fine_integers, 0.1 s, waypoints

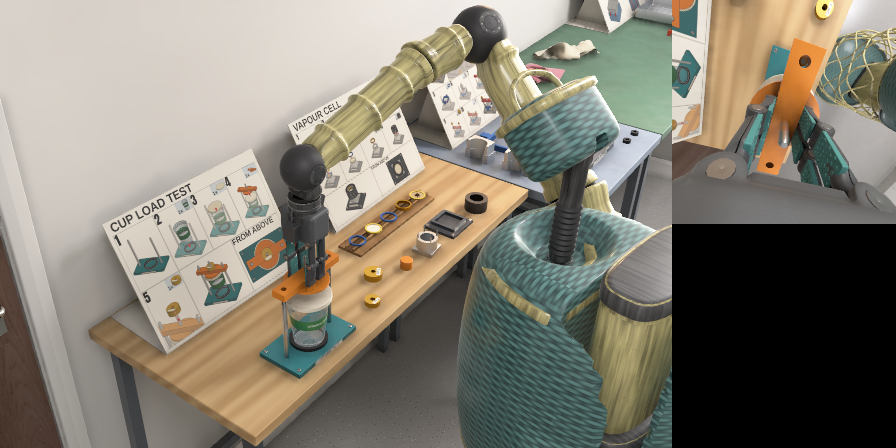R 464 228 195, -1 1 -100, -99 -17 1, 32. Camera -505 1040 1139, 61 -56 -55, -68 -73 -1
46419,22793,19471,-23987,20275,168,3152

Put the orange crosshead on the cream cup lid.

46419,22793,17471,-23884,20365,163,2034
